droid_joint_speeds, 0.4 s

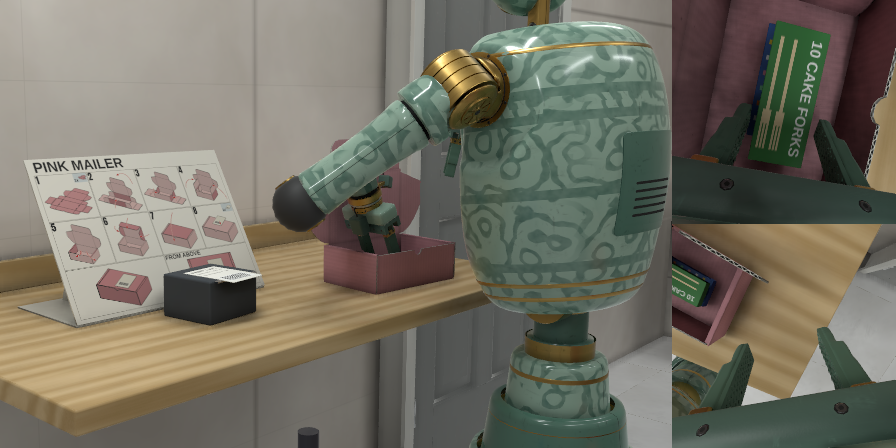R joints 93 55 -78 133 120 -107 72, 395 -180 216, 15 13 -98, 63 -77 0, 62. L joints 49 38 -64 121 92 -96 7, 368 72 53, -2 -39 -92, -100 5 0, 61. Torso joints 313. Base. Camera -771 1388 386, 69 -71 -15, -72 -70 1

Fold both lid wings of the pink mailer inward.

[0.00, 0.00, 0.00, 0.00, 0.00, 0.00, 0.00, 0.43, 0.37, 0.16, 0.08, 0.28, 0.48, -0.25, 0.44, 0.44, 0.000, 0.000, 0.000, 0.000]
